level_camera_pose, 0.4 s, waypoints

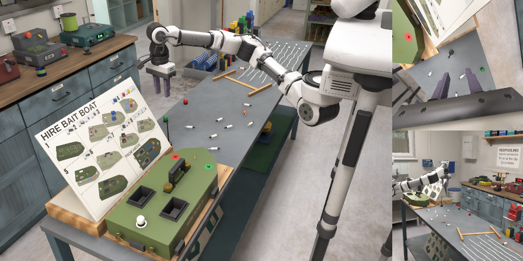R -138 557 1126, 0 100 0, -77 1 63, 38. Base. Camera 790, -1 55 84, 100 2 0
R465639531500600500423501563038 B500500500

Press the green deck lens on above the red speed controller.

R462665562501600500422501563038
